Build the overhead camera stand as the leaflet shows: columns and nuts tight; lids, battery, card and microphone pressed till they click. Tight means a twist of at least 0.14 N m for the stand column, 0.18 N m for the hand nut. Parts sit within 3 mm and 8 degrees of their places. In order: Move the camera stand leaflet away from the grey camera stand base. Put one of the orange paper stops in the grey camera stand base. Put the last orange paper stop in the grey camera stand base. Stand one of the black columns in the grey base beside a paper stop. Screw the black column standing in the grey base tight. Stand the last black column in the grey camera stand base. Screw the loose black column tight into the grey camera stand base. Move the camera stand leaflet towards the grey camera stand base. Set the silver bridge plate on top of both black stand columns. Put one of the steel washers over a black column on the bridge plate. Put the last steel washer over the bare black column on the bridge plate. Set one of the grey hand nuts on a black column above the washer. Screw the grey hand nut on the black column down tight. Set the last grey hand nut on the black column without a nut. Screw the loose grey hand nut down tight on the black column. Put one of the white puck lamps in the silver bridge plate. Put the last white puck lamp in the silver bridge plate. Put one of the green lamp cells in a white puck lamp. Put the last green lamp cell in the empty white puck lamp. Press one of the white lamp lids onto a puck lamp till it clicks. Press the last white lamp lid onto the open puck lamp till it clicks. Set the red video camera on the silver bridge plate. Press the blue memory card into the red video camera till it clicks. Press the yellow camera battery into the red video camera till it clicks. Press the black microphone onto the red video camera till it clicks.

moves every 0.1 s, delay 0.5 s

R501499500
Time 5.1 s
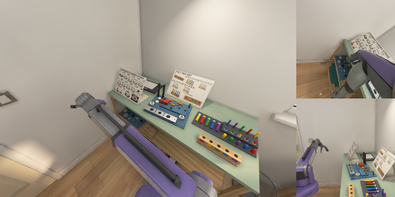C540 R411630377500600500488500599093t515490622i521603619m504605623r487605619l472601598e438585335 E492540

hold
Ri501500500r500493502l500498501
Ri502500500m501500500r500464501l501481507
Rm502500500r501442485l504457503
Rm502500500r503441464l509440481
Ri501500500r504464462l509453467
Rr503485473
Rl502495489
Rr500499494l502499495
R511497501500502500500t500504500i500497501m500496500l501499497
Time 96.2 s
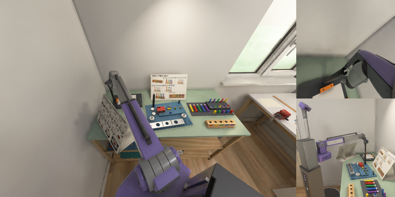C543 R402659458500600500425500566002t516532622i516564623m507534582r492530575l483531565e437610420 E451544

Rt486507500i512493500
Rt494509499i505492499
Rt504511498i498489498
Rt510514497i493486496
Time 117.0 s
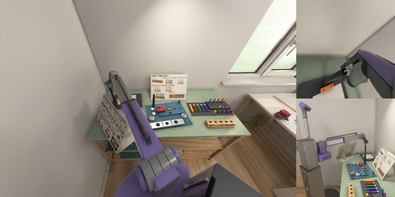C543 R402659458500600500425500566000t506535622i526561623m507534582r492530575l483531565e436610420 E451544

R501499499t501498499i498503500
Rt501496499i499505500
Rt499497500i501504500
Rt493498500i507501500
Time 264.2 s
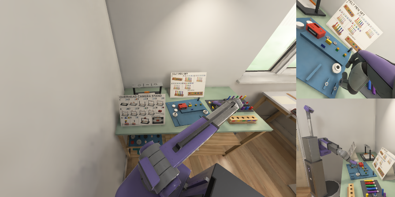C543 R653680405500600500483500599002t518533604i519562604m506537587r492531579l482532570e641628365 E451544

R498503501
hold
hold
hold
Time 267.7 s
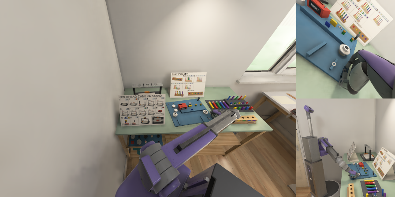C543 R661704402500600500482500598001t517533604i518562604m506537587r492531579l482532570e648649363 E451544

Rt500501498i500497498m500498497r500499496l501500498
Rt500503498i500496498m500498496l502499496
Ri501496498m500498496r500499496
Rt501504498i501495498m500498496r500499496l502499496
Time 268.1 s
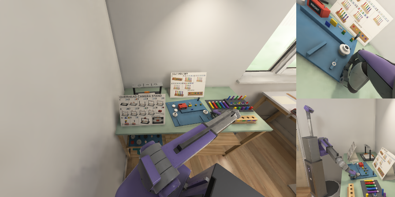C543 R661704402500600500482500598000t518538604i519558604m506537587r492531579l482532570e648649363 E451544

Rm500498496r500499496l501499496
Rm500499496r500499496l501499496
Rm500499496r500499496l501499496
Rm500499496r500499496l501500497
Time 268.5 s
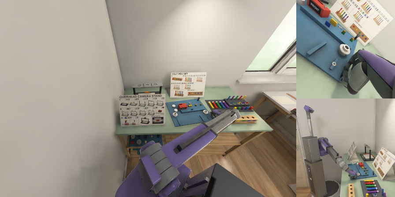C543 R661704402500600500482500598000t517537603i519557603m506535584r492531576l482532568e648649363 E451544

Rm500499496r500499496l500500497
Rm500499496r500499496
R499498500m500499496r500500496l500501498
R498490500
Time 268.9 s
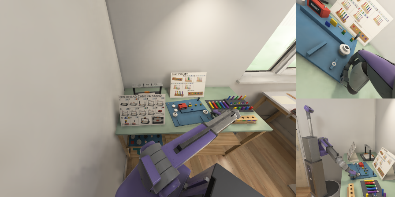C543 R661704402500600500482500598000t518537604i519557603m507533579r492530572l483530563e648649363 E451544

R495481501m500500497r500500497
R485471505
R473467509
R461468513
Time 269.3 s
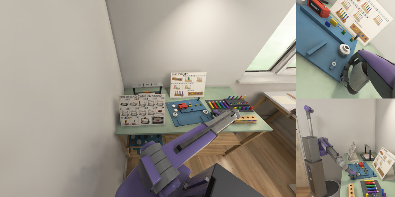C543 R661704402500600500482500598000t518537604i519557603m507532574r492528568l483530559e648649363 E451544

R452473515
R448478517
R447483518
R447485519
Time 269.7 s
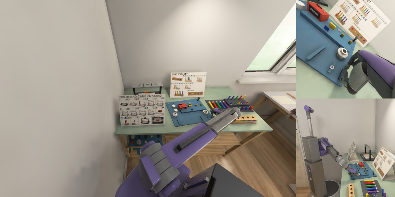C543 R659698403500600500482500598000t518537604i519557604m507532571r492528565l483531557e646643363 E451544

R447486518
R446486518
R446487518
R446487518
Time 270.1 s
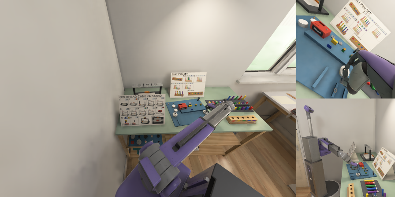C543 R641686409500600500482500598000t518537604i519557604m507532570r492528565l483531557e629633367 E451544

R446487518
R446486518
R446487518
R447487518
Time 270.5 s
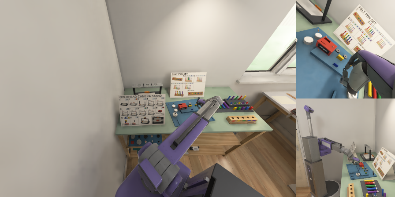C543 R620681416500600500482500598000t518537604i519557604m507532570r492528565l483531557e609628372 E451544

R447487518
R445486518t500504499i501497498m500501499r500501498
R446487517500501500500
R457489514i500497499
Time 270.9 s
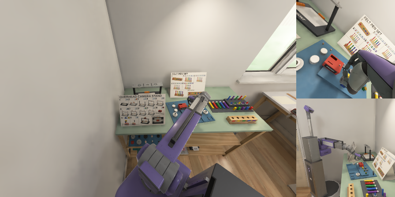C543 R598676424500600500483500598000t518537604i519557604m507532570r492528565l483531557e590624378 E451544

R477494508t500503499
R493498502
Ri501496498
R500499500500500500500t500501500i500498499
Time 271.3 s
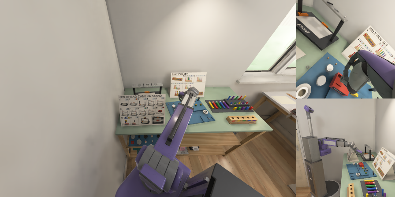C543 R576670431500600500483500598000t518541602i520553601m507532570r492528565l483531557e571619383 E451544

R499499500t505503501i500503502m500500503r499500499
Rt525514501i497527513m499506523r499500509l500500502
Rt539529494i498560508m497549553r495524544l498505523
Rt538540482i505574491m497595538r490576550l488533544
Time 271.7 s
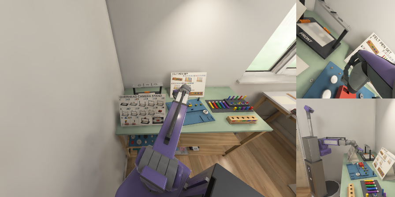C543 R565668435501600500483500599000t518541603i520553602m507532570r493529564l483531557e562617386 E451544

Rt518544473i507555481m499605501r491603519l478574531
Rt496538473i508526484m501569476r495586484l480578503
Rt496521482i504507494l486553482
Rt496507494i500496504m500504496r500512489l496520485
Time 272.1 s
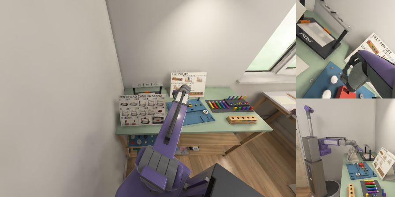C543 R564668435501600500483501599000t527545605i519560608m507533577r492529566l483531557e561617386 E451544

Rt499491507i494473520m499477516r501492507l499504496
Rt492476514i492443525m499428521r502452523l503483512
Rt481463512i494430516m501403494r506410506l512441514
Rt469456499i498447504m503421472r507413480l518425493
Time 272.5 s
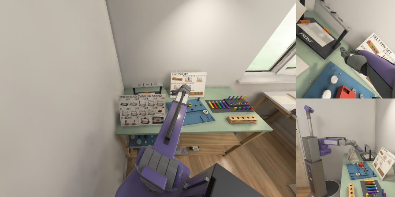C543 R564668435501600500483501599029t564594580i524635598m504641606r482627606l463597599e561617386 E451544

Rt474467494i501468496m502462471r507444462l515441476
Rt484481496i501487497m501489486l513473474
Rt493494497m500496492l506494490
Rt498498498i500498500m500497494r500498495l503497494
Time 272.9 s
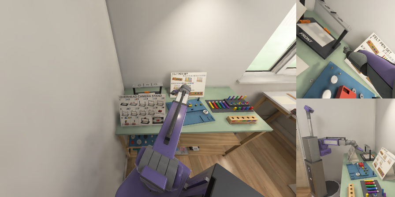C543 R564668435501600500483501599005t556592583i519608617m503617620r483623608l459612589e561617386 E451544

R495505495500495500500t498498499i500498499l502499496
R488512489500489500500t498498499l501499497
R482522484500485500500t498499498l500500498
R479529481500483500500
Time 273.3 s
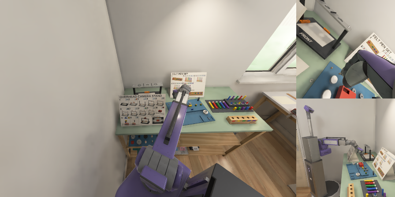C543 R564668435501600500483501599000t525548583i518553620m506539593r491533583l478535578e561617386 E451544

R479534480500482501500
R480536481500482501500
R485536487500483501500
R492535493500484500500
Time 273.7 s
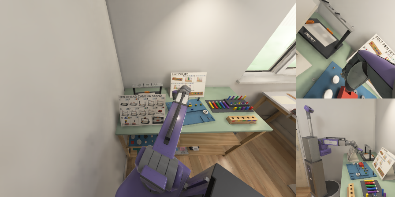C543 R562670433501600500476501597000t522545582i518550619m506536587r491531578l480532572e561619384 E451544

R497529497500488500500
R499523499500492500500
R499513500500496501500
R500505500
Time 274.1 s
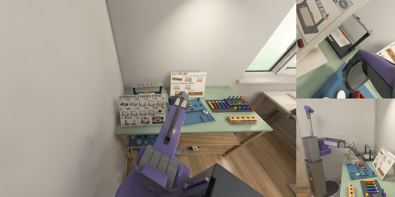C543 R554683425500600500453500588000t521545580i518550619m506536587r491531578l480532571e559630380 E451544

hold
hold
hold
hold
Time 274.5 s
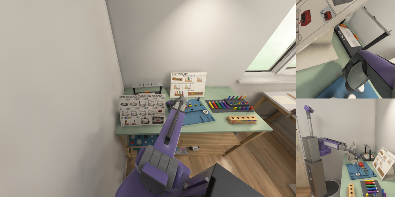C543 R552696423500600500438500579000t521545580i518550619m506536587r491531578l480532571e561641382 E451544

hold
R500500500
hold
R500500499
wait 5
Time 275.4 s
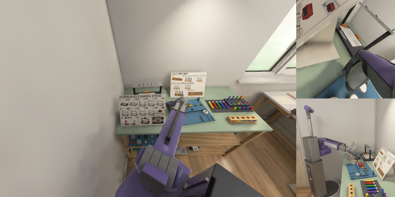C543 R552698423500600500437500578000t521545580i518550619m506536587r491531578l480532571e562642382 E451544

R499506501
R498512502
R498514502
R498512501
R499509500
R499507500
R500503500i499502501
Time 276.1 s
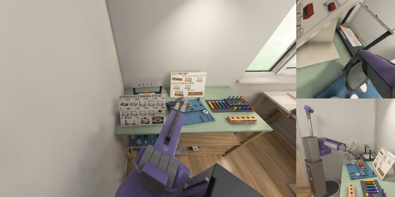C543 R552699423500600500437500578000t521545580i518550619m506536587r491531578l480532571e562643382 E451544

Ri499503501
R498503497i500502501
R495503495i500501500
R493503493499499499500
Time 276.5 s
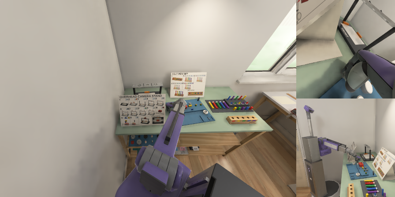C543 R552704424499600500437500578000t521545580i518550619m506536587r491531578l480532571e561648383 E451544

R493502493i500499500
R493502493i499503501
R493501494
R493501494i500501500
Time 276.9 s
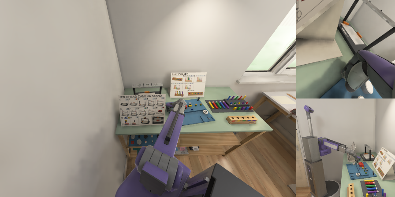C543 R552704424499600501438499578000t521545580i518549619m506536587r491531578l480532571e561648383 E451544

R494501494i500501500
R496501495500500500500
R498500498i499504501
R499495499i499505501
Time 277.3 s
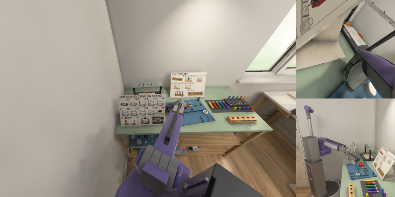C543 R549704421500600500437500578000t521545580i518548619m506536587r491531578l480532571e559648381 E451544

R499489500500502500500i499505502
R499483500500505500500i500501501
R499480500500508500500
R499486499500506500500i501496499
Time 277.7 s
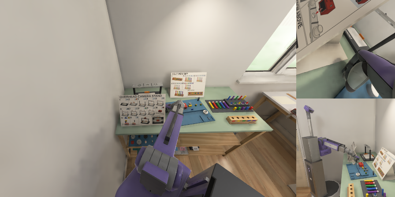C543 R547704419500600500437500578000t521545580i518549619m506536587r491531578l480532571e557648378 E451544

hold
hold
hold
R505504505500498500500
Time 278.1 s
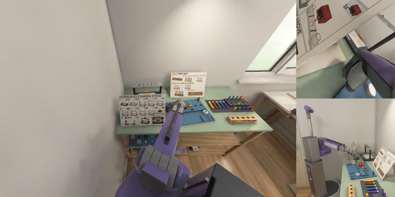C543 R547701419500600500440500580000t521545580i517554620m506536587r491531578l480532571e556644377 E451544

R511508510500495500500
R513511512500494500500
R510511510500495500500
R506511506500497500500
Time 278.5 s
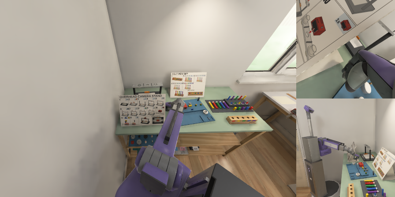C543 R547697419500600500444500583000t521545580i518550619m506536587r491531578l480532571e555641376 E451544

R502509502
R500505500
hold
hold
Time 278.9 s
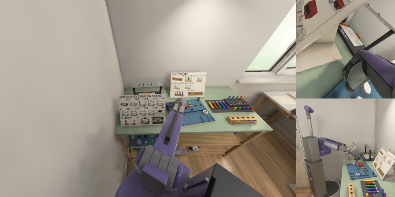C543 R551701423500600500439500579000t521545580i518550619m506536587r491531578l480532571e559644381 E451544

hold
Ri499500500
hold
R500501499
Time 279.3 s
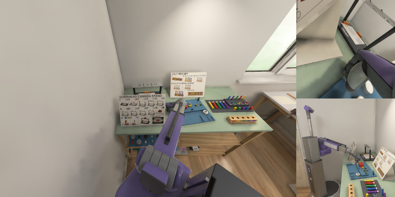C543 R552704424500600500437500578000t521545580i518550619m506536587r491531578l480532571e561647383 E451544

hold
R500499500
hold
R499500500
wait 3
R500496499500501500500
R501494498500503500500
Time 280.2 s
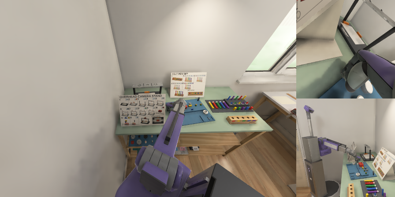C543 R552704424500600500437500578000t521545580i518550619m506536587r491531578l480532571e561647383 E451544

R502495497500507500500
R502498496500510500500
R502499495500512500500
R502500495500512499500
R501502496500510499500
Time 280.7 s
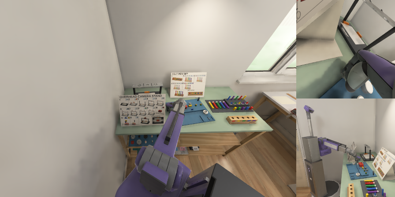C543 R552704424500600500438500578000t521545580i518550619m506536587r491531578l480532571e561647383 E451544

R501503497500507500500
R501504498
R500504499
hold
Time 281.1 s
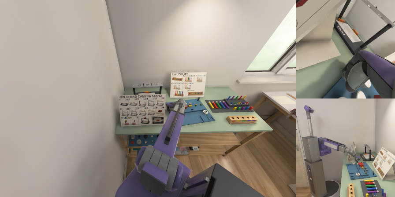C543 R553702423499600500448500585000t521545580i518550619m506536587r491531578l480532571e560646379 E451544

hold
hold
R499500499
R498500499
